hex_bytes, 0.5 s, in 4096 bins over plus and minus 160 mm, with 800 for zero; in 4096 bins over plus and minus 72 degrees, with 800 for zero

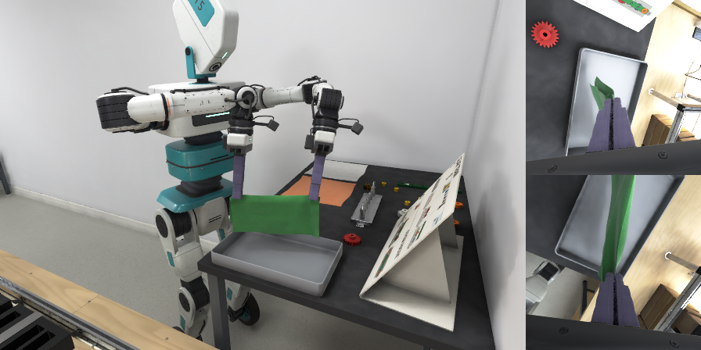R -79 353 799, -10 98 -19, -11 -20 -97, 2. L 126 354 778, -19 92 -34, -8 -36 -93, 2. Base. Camera 538, -1 35 94, 100 3 0

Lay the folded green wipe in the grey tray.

76D9318867A97ED96FFAC762B2A9B376B7DA96FFBD800800800
